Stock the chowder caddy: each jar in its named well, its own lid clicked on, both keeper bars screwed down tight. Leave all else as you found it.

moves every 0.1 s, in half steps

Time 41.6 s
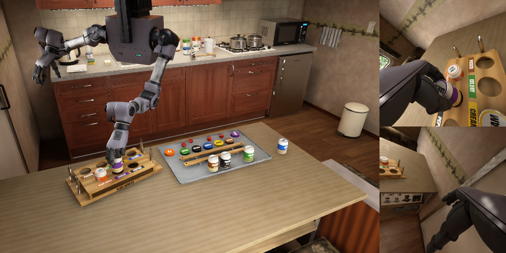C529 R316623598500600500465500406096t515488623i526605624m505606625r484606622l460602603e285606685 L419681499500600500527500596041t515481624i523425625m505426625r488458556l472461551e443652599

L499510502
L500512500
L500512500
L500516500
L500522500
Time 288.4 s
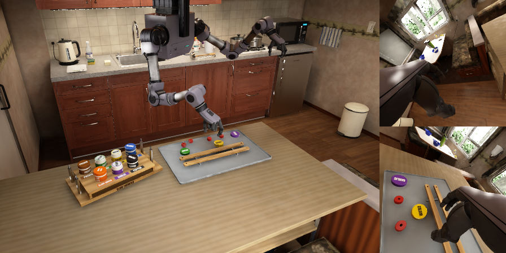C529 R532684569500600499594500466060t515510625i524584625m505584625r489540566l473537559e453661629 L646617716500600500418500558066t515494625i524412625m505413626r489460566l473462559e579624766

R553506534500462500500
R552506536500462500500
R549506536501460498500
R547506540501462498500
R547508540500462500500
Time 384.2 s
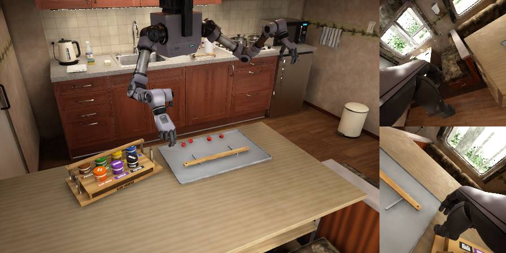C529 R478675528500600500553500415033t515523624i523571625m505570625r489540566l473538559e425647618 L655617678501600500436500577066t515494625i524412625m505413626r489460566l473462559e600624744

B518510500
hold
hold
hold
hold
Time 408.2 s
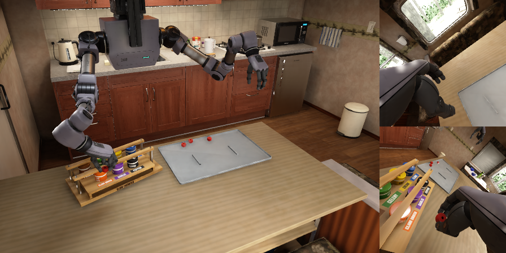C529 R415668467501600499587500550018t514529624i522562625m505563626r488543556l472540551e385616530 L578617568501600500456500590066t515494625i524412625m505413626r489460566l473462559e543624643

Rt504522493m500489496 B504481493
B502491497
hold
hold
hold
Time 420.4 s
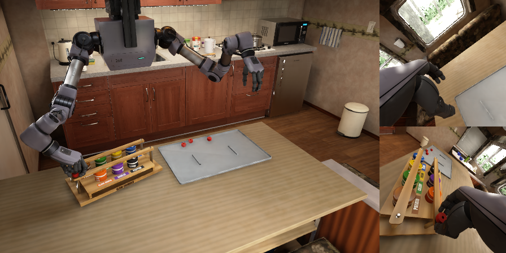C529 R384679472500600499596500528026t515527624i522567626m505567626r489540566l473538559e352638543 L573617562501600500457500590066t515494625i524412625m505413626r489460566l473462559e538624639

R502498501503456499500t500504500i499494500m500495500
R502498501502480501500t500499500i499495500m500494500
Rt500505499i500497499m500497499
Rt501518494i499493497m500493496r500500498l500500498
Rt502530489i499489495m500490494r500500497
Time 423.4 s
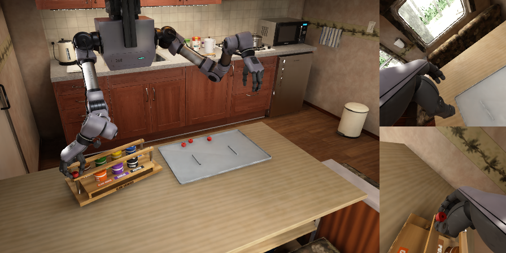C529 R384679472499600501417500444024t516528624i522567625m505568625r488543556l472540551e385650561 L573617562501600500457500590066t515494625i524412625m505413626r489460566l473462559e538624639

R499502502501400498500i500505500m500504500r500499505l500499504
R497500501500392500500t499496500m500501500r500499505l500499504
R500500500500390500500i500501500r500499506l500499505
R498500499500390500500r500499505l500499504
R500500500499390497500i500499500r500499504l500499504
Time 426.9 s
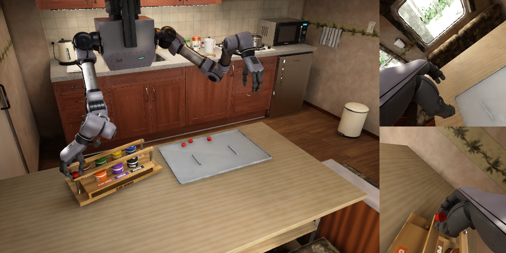C529 R384679472500600499412500452019t515530624i522564626m505563625r488542556l472540551e384651562 L573617562501600500457500590066t515494625i524412625m505413626r489460566l473462559e538624639

R502500501504546502500t499499500i500501500
R502500501504518502500t500499500
R501500503502480501500m500500499
R501500503500448500500t501497500i500502500m500502500
R501502503500420500500t500495500i500504500m500505500r500500502l500499502
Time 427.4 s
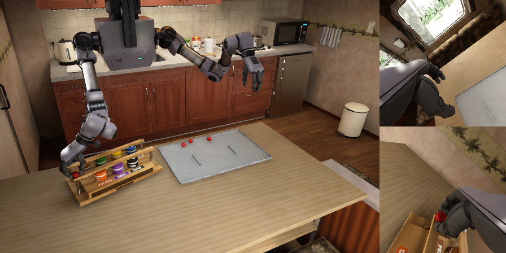C529 R384679472500600500414500449023t515528624i522567626m505565625r488541557l473539552e385650561 L573617562501600500457500590066t515494625i524412625m505413626r489460566l473462559e538624639

R502500501500402500500i500505499m500506500r500499505l500499505
R500500500500394500500i500503500r500499506
R498500499500392500500i500501500m500501500r500499506l500499505
R498500499500390500500i500499500r500500504
R498500499501388498500l500500503
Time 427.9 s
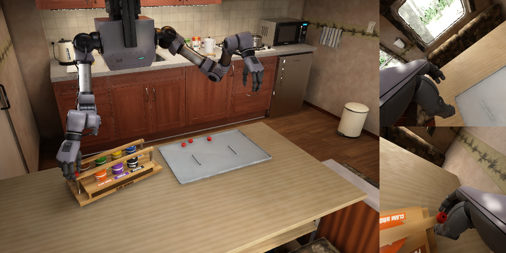C529 R384679472498600500499500400032t515523624i523570625m505570625r489540565l473537558e367657570 L573617562500600500457500590066t515494625i524412625m505413626r489460566l473462559e539624639

R498498499499392497500
R498498499499392497500r500500501
R499500502501390498500
R498498499501388498500
R499498497501390498500
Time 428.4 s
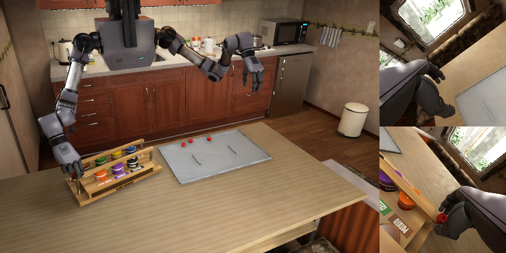C529 R384679472499600499582500442032t515523624i523570625m505570625r489540566l473538560e344650562 L573617562500600500457500590066t515494625i524412625m505413626r489460566l473462559e538624639

R498498499503390499500
R498498499503390499500
R498498499503392499500t500501500i500499500m500499500
R500498500504408497500t500504500i500495500m500495500
R500496500503426499500t500508500i499492500m500492500
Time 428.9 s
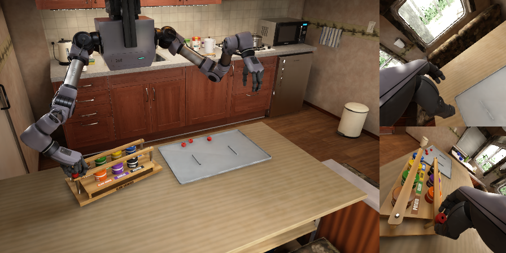C529 R384679472501600498598500522029t515524624i522569625m505568625r489540566l473538560e352638543 L573617562501600500457500590066t515494625i524412625m505413626r489460566l473462559e538624639

R500498500502456501500t500509500i500496500m500496500
R500498500502478501500t500498500i500495500m500495500
Rt501505498i500498499m500498499
Rt501516495i499492497m500493497r500500498l500500498
R500500500t503529490i499488496m500490495r500500497
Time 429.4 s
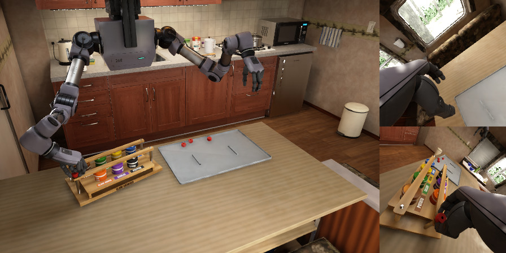C529 R384679472501600499591500542019t515528624i522563625m505562624r489540565l473538559e357633538 L573617562501600500457500590066t515494625i524412625m505413626r489460566l473462559e538624639

Rt503531488i499486495m500488494l500500497
R502498501500504500500m500488495r500500497
R502498501500526500500i499485495r500500497l500500498
R502500501500554500500l500500498
R502500501500582500500r500500497l500500498
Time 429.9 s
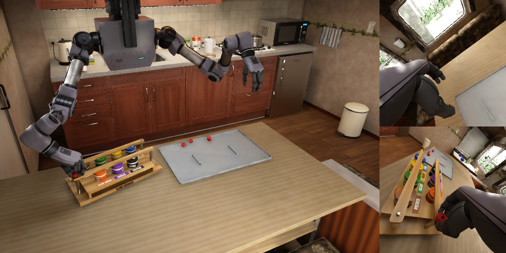C529 R384679472500600499597500524018t514530624i522562625m505561624r489540561l473538556e352637542 L573617562500600500457500590066t515494625i524412625m505413626r489460566l473462559e539624639

R502500501500598500500
R502500501500608500500t504528489r500501497l500501498
R502500501498610499500
R502500501498612499500
R502500501498610499500t505527490i499487495m500489495r500501498l500501498
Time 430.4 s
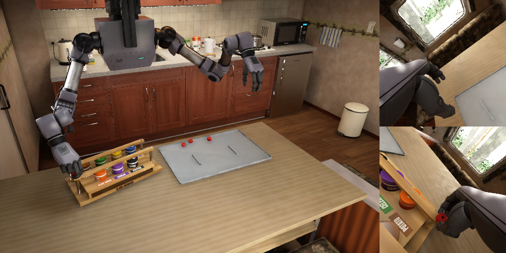C529 R384679472500600500571500430018t513530624i522562625m505562625r488541558l473539553e343649561 L573617562500600500457500590066t515494625i524412625m505413626r489460566l473462559e539624639

R502500501500612500500t505526490
R500500500499610502500t506525491i499487496r500501499
R500500500499608502500r500501499l500501499
R502500501501610503500
R502502501501612503500
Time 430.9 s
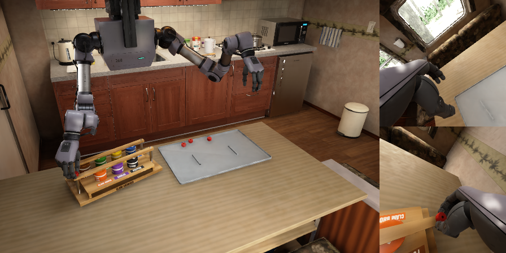C529 R384679472500600500492500400018t515530624i522563625m505562625r488543556l472540551e365657570 L573617562501600500457500590066t515494625i524412625m505413626r489460566l473462559e538624639

R502502501501610503500
R501500503501610503500
R504500502501608503500t503518494i499489496m500492496
R504500502503594504500t501506499i500496499m500497499
R504500502504574502500t500499500i500501500m500501500
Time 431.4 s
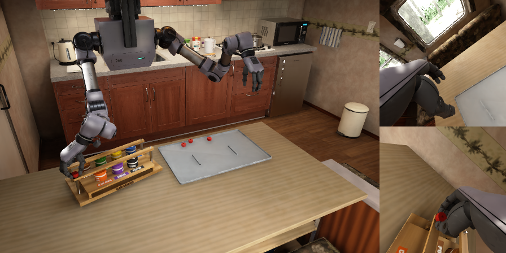C529 R384679472500600500412500452019t515530624i522564626m505563625r488543555l472540551e384651562 L573617562501600500457500590066t515494625i524412625m505413626r489460566l473462559e538624639

R502500501502546501500t500499500
R501500503502516501500t500499500
R501502503502480501500i500501500m500500499
R501502503502448501500t500497500i500502500m500502500
R501502503502420501500t500495500i500505500m500505500r500499503l500499502
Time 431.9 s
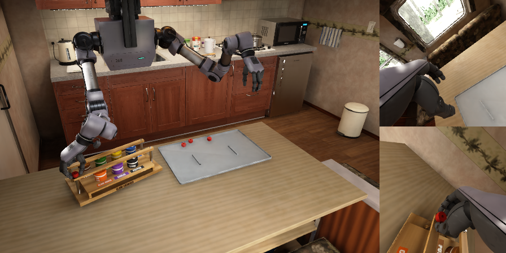C529 R384679472499600501418500443025t515527624i522567626m505566625r488543555l472540551e385650561 L573617562501600500457500590066t515494625i524412625m505413626r489460566l473462559e538624639

R500500500500402500500t500496500i500505499m500506500r500499505l500499504
R500500500500394500500i500503499m500505500r500499505l500499504
R498500499500390500500i500500499m500502500r500499506l500499505
R498498499498390499500i500499500m500500501r500499505l500499504
R498498499499390497500r500499505l500499504
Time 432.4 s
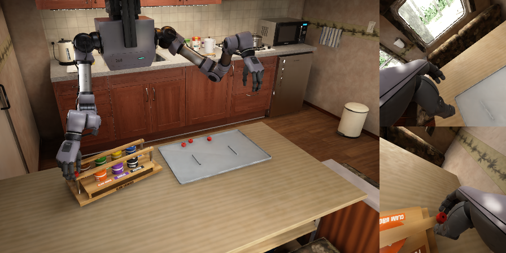C529 R384679472499600500498500400032t515524624i523570625m505571625r489541564l473538558e367657570 L573617562500600500457500590066t515494625i524412625m505413626r489460566l473462559e539624639

R499500502501390498500m500499500l500499502
R500500500501390498500
R498498499501390498500
R498498499501390498500
R498498499501390498500
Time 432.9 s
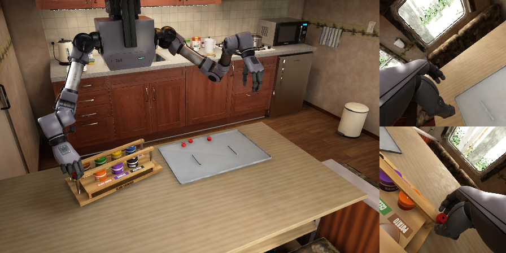C529 R384679472499600499582500442031t515524624i523570625m505570625r489540566l473538559e344650562 L573617562500600500457500590066t515494625i524412625m505413626r489460566l473462559e539624639

R498500499503390499500
R499498497503390499500
R499496497503394499500t500501500i500499500m500499500
R500498500504406497500t500504500i500496500m500495500
R499498502503426499500t500508500i499492500m500492500
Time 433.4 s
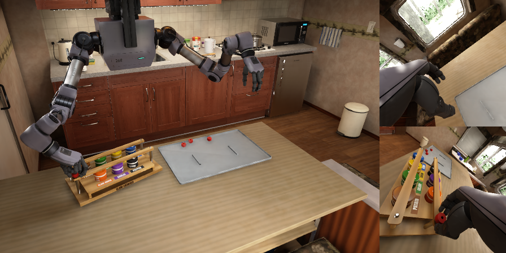C529 R384679472501600499596499528027t515525624i522568625m505567625r489540566l473538559e352638543 L573617562501600500457500590066t515494625i524412625m505413626r489460566l473462559e538624639

R499498502502456501500t500509500i499491500m500495500
R500498500502484501500t500498500i500496500m500495500
R502500501502520501500t500501500i500500499m500499500
R500500500502552501500t501513496i500495498m500495498r500500499l500500499
R497502501502582501500t502526492i499489497m500491496r500500497l500500497
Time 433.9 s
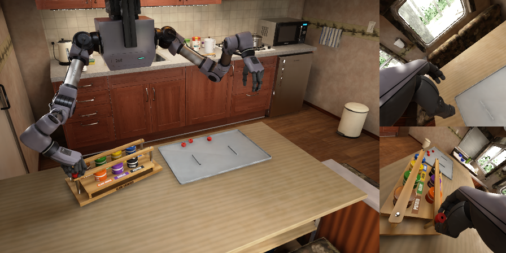C529 R384679472500600499598500518019t514528624i522563625m505561625r489540566l473538559e353637542 L573617562500600500457500590066t515494625i524412625m505413626r489460566l473462559e538624639

R499502502500600500500t504532488i499485496m500487494
R501502503500610500500i499485495r500500497
R501500503498612499500t506530488i499484494m500487494r500500497l500500498
R502502501498608499500t507529489l500500498
R504502502498612499500t507528489r500500497l500500498
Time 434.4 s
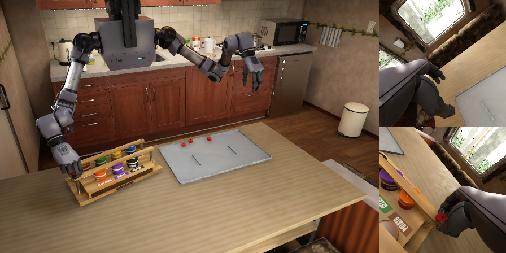C529 R384679472499600499572500431017t513530624i522562625m505560624r489540561l473538555e343649561 L573617562500600500457500590066t515494625i524412625m505413626r489460566l473462559e539624639

R504500502500610500500t506527490i499486495m500488495r500501497l500501498
R503502504500612500500t506526491m500490496l500501498
R501502503500612500500t506524492i499487496r500501497l500501498
R503502504500614500500t506523493r500501498l500501498
R504502502501612503500t505522493i499487496m500490496r500501498
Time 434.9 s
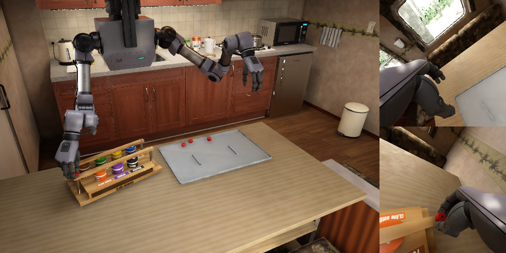C529 R384679472500600500483500402017t514530624i522563625m505561625r488542557l472539552e365657570 L573617562501600500457500590066t515494625i524412625m505413626r489460566l473462559e538624639

R504502502501612503500t505521493m500491496r500501499l500501499
R504502502501612503500t504520493r500501499l500501499
R504502502501606503500t503514496i499491497m500494497
R504502502501594503500t501505499i500497499m500498499
R504500502500574500500t499500500i500501500m500501500r500499501l500499501
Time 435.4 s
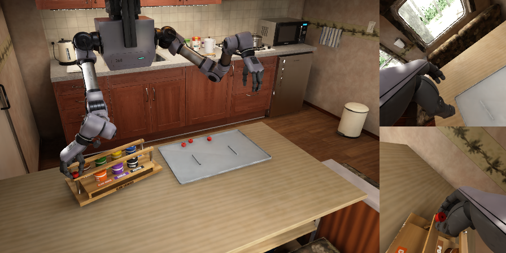C529 R384679472500600500415500447018t514529624i522564625m505561625r488543556l472540551e384651562 L573617562501600500457500590066t515494625i524412625m505413626r489460566l473462559e538624639

R504500502500544500500t500499500
Rt500499500
R502502501502482501500t501499500i500501500m500500499
R502502501502450501500t501497500i500502500m500502500
R502502501500420500500t501494500i501506500m500507500r500499502l500499502
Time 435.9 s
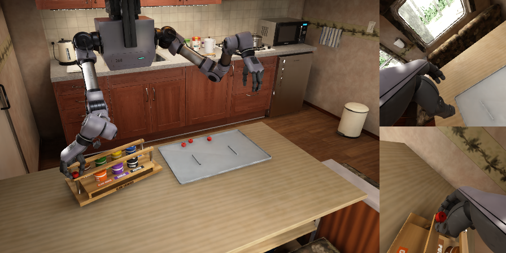C529 R384679472499600501414500450023t514527624i522567626m505564625r488542557l472539552e385650561 L573617562501600500457500590066t515494625i524412625m505413626r489460566l473462559e538624639

R500500500500400500500t501496500i501505499m500508500r500499505l500499505
R499500502500392500500m500506500r500499505
R498500499500390500500i500500499m500502500r500499506l500499505
R498500499498390499500i500499500m500499500r500499505
R498498499499390497500l500500503
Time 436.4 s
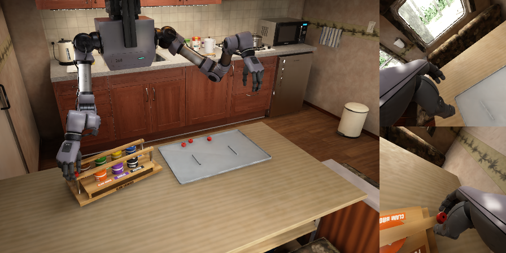C529 R384680472499600500499500400033t515523624i523571625m505571625r489540565l473537558e367657571 L573617562500600500457500590066t515494625i524412625m505413626r489460566l473462559e539624639

R499498502501392498500
R498498499501392498500l500500501
R498500499501390498500
R498498499501392498500
R498498499501392498500
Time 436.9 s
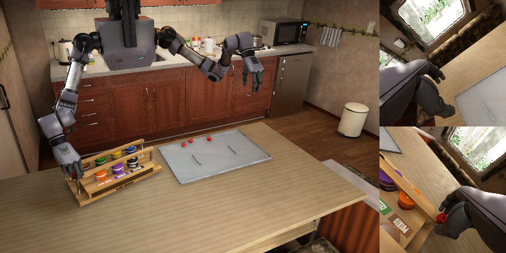C529 R384680472499600499576500435032t515523624i523570625m505570625r489540566l473538560e344650562 L573617562500600500457500590066t515494625i524412625m505413626r489460566l473462559e538624639

R498498499503390499500
R499498497503390499500
R499498497503394499500t500502500m500499500
R498498499503408499500t500505500i500496500m500495500
R500496500503426499500t500509500i499493500m500492500
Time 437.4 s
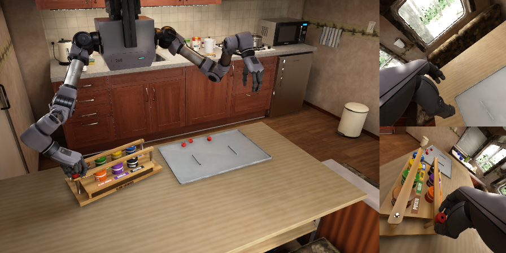C529 R384680472500600498596500528028t515525625i522568625m505568625r489540566l473538560e352638543 L573617562501600500457500590066t515494625i524412625m505413626r489460566l473462559e538624639

R499498502503456499500t500501500i499493500m500496500
R501498503502480501500t500507498i500500499m500500499l500500499
R501500503502494501500t501517494i500497498m500497497r500500498l500500498
Rt502522493i500496498m500494497r500500497l500500497
Rt503523492i500493498m500493497
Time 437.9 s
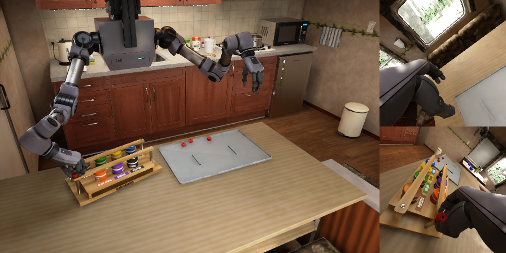C529 R384680472501600499591500542019t514529624i522564624m505563623r489540563l473538557e357633538 L573617562500600500457500590066t515494625i524412625m505413626r489460566l473462559e538624639

Rt503524491i499492498m500494498r500500497l500500498
R504498502500504500500t504527489i499491497m500493497r500500497l500500498
R504498502500526500500l500500498
R504500502500554500500t504529489i499488497m500490497r500500497l500500498
R504500502502582501500l500501498
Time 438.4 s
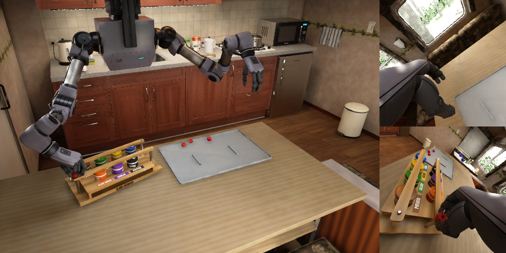C529 R384680472500600499598500518018t514530623i522563624m505562623r489540559l473538554e352637542 L573617562500600500457500590066t515494625i524412625m505413626r489460566l473462559e539624639

R504500502500600500500r500501497l500501498
R504500502500610500500i499488496m500490496l500501498
R504500502499610497500
R504500500499610497500r500501499l500501498
R504500500498612499500
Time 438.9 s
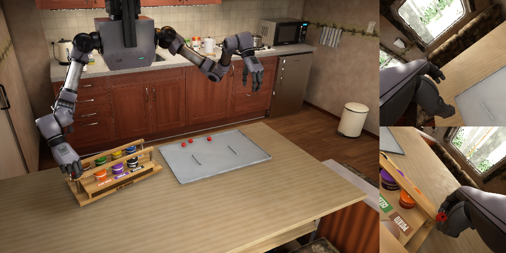C529 R384680472499600500572500430017t513530624i522563624m505562624r488541557l472539551e343649561 L573617563500600500457500590066t515494625i524412625m505413626r489460566l473462559e539624639

R503500499500612500500
R502500501500612500500t506529489r500502499l500501500
R502500501500612500500
R502500501499614502500
R503500499499612502500
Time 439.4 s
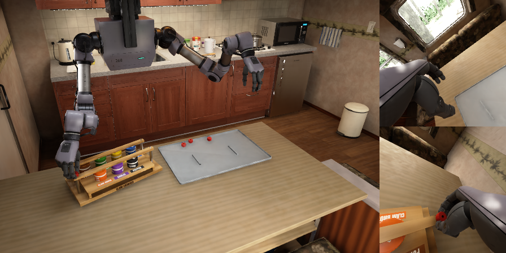C529 R384680472500600500483500402017t515531624i522564624m505562624r488543556l472540551e365657570 L573617562501600500457500590066t515494625i524412625m505413626r489460566l473462559e538624639

R503500499499612502500
R503500499499612502500
R502500501499608502500t503521493i499490497m500492497
R502500501499594502500t501507498i500496499m500497499
R500500500502576501500t500499500i500500499m500500499
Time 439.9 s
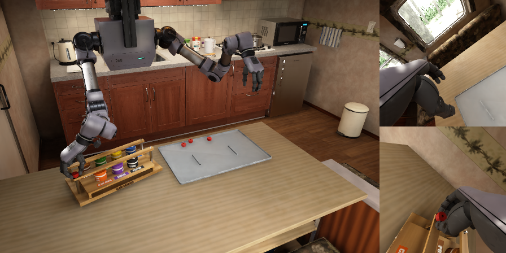C529 R384679472500600500412500452019t514531624i522565625m505563624r488543556l472540551e384651562 L573617562501600500457500590066t515494625i524412625m505413626r489460566l473462559e538624639

R500500500502546501500i500501500m500501500
Rt500499500
R501500503500480500500i500501500m500501500
R500500500500448500500t500498500i500503500m500502500
R500502500500420500500t500496500i500504500m500504500
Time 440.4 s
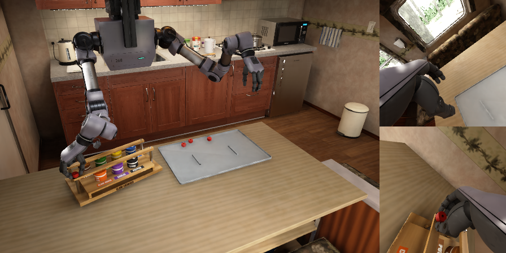C529 R384680472499600501418500443024t514528624i522568625m505566624r488543556l472540551e385650561 L573617562501600500457500590066t515494625i524412625m505413626r489460566l473462559e538624639

R500500500500402500500
R499500502500394500500t500498500i500501500
R497500501498388499500t500498500i500499500r500499502l500499502
R498500499498390499500t501498500r500499505l500499504
R498498499499390497500m500500501r500499505l500499504
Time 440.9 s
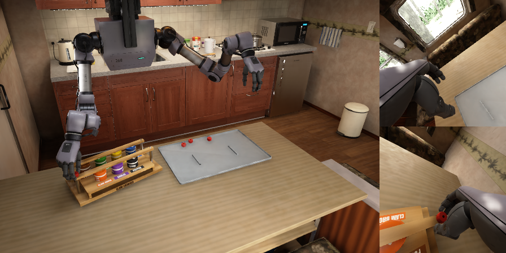C529 R384680472499600500489500401030t514525624i522569625m505569624r488542557l472539553e367658571 L573617563500600500457500590066t515494625i524412625m505413626r489460566l473462559e539624639

R500498500501392498500m500501501r500499505l500499505
R498498499501392498500i500501501r500499505l500499504
R500500500501390498500r500499504l500499504
R498498499501390498500r500499504l500499502
R498498499501390498500r500499502
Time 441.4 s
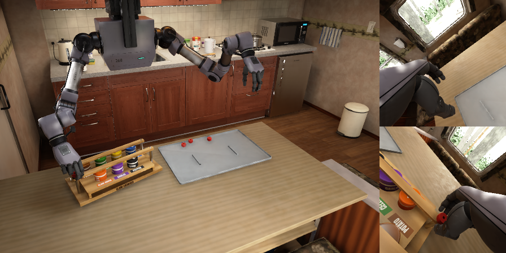C529 R384680472498600499576501434032t515524624i523570626m505570625r489541565l473538559e344650562 L573617562500600500457500590066t515494625i524412625m505413626r489460566l473462559e538624639

R498498499501390498500
R498498499504392497500
R498498499503394499500t500501500i500497499m500499500
R500498500503406499500t500504500i500498499m500495500
R502498501503428499500t500508500i500499500m500492500
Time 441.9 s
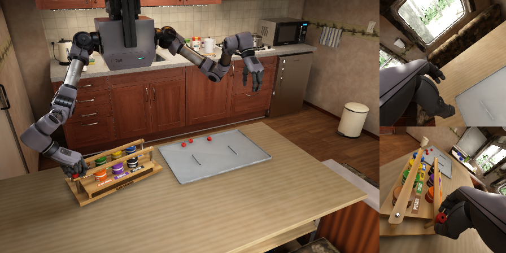C529 R384680472501600499596500528028t515525624i522568625m505567625r489540566l473538559e352638543 L573617562501600500457500590066t515494625i524412625m505413626r489460566l473462559e538624639

R500498500502456501500t500509500m500495500
R500498500502484501500t500498500i500501500m500495500
R502502501502520501500t500503499i500498500m500499500
R502502501500552500500t501514495i499493498m500494497r500500498l500500498
R499502502499580502500t502527491i499487497m500490495r500500497
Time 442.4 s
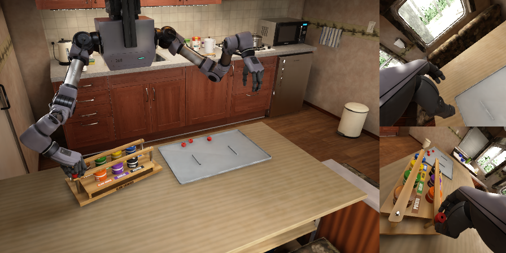C529 R384680472500600499598500518021t514528624i522565624m505561625r489540565l473538558e353637542 L573617562500600500457500590066t515494625i524412625m505413626r489460566l473462559e538624639

R501502503500600500500t504531489i499487496m500488494l500500497
R503500504501610498500t504528489r500500497
R503500504501612498500t505529489i499489497m500486494r500500497l500500498
R504500502500610500500l500500498
R504500502498610499500r500500497l500500498
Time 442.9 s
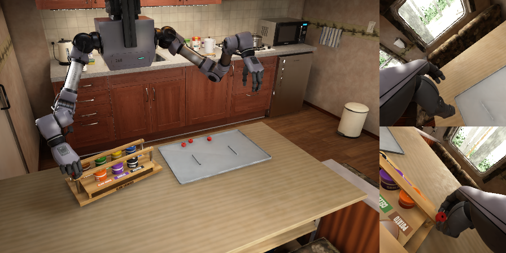C529 R384680472499600500572501430017t513530624i522563624m505561625r489540561l473538555e343649561 L573617562500600500457500590066t515494625i524412625m505413626r489460566l473462559e539624639

R504500502498610499500i499489496l500500498
R504500502498612499500
R504500502500612500500r500501498l500501498
R504500502500610500500
R504500500499612502500
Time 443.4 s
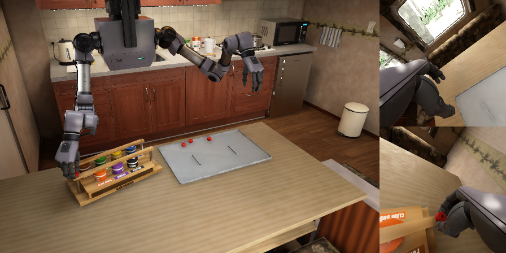C529 R384680472500600500482500402017t514531624i522564624m505561625r488541557l473538552e364657570 L573617562501600500457500590066t515494625i524412625m505413626r489460566l473462559e538624639

R504500500501612503500t505528489i499488496r500501498l500501499
R504500500501610503500
R504500500499608502500t504521493i499491497m500489495r500501499
R504500500499596502500t501507498i500497499m500496498r500500501
R503500499499574502500t499500500i500501500m500501500r500499501l500499501
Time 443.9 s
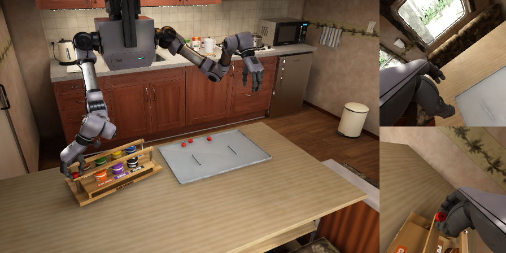C529 R384680472500600500416500446018t514530624i522564624m505562625r488542556l472539552e384651562 L573617562501600500457500590066t515494625i524412625m505413626r489460566l473462559e538624639

R503500499502546501500t500499500r500499501
R502500501502518501500i500501500
R502500501500482500500t501499500m500500499
R502502501500450500500t501498500i500503500m500502500
R500502500500420500500t501495500i501505500m500506500r500499503l500500502
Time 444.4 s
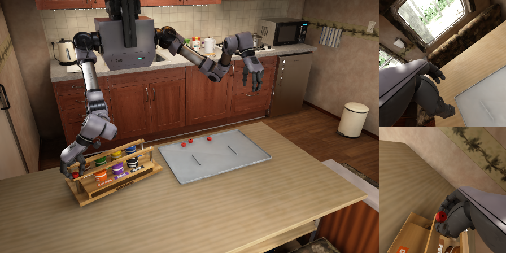C529 R384680472500600501414500450023t514528624i522567625m505565625r488541557l473538552e385650561 L573617562501600500457500590066t515494625i524412625m505413626r489460566l473462559e538624639

R500500500500402500500i501507500m500507500r500499505l500499504
R499500502500392500500i500504500m500506500r500499506l500499505
R500498500500392500500i500501500m500502500r500500506l500500504
R498498499498390499500i500498500m500499500r500500504l500500503
R498498499499392497500i500497500
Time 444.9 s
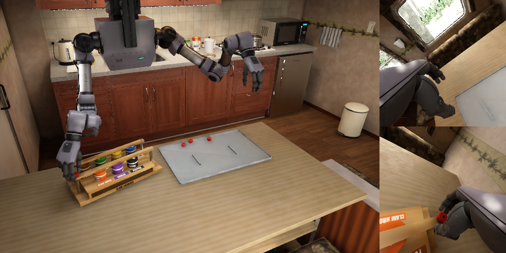C529 R384680472499600500498500400033t515523624i523571625m505571625r489540565l473538558e367657571 L573617562500600500457500590066t515494625i524412625m505413626r489460566l473462559e539624639

R498500499501390498500i500498501r500500501
R498498499501390498500l500500501
R500500500501392498500
R498498499501390498500
R498498499501392498500
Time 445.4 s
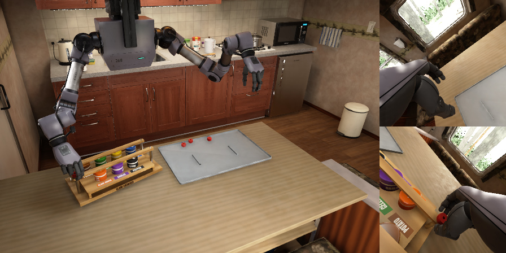C529 R384680472498600499576501435032t515523624i523570626m505570625r489540566l473537560e344650562 L573617562500600500457500590066t515494625i524412625m505413626r489460566l473462559e538624639

R496498498502392496500
R498498499504392497500
R498498499503392499500i500497500m500499501
R500498500503406499500t500504500i500498499m500496500
R501498503503428499500t500507500m500492500
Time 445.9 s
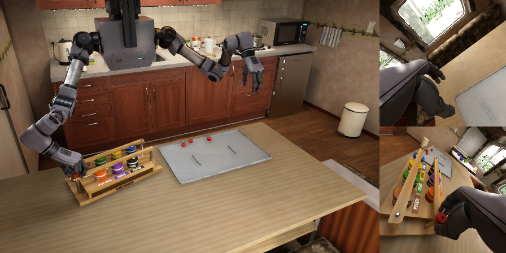C529 R384680472500600499597500522030t515524624i522568626m505569625r489540566l473538560e352637543 L573617562501600500457500590066t515494625i524412625m505413626r489460566l473462559e538624639

R500498500502456501500t500510501i500501500m500495500
R502498501500480500500t500498500m500495500
Rt500502499m500499499
R502502501t501512496i500494499m500495498r500500499l500500498
Rt502525492i499489497m500491496r500500497
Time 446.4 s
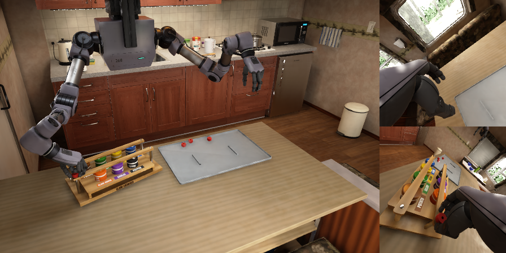C529 R384680472501600499591500541022t515527624i522567625m505562624r489540565l473538559e357634538 L573617562501600500457500590066t515494625i524412625m505413626r489460566l473462559e538624639

Rt503532488i499486495m500488494l500500497
R502500501500504500500t503529489i499490497m500487494r500500497
R504498502500522500500t503529489i499491497m500486494r500500497l500500498
R504498502500544500500l500500498
R504500502500570500500r500500497l500500498
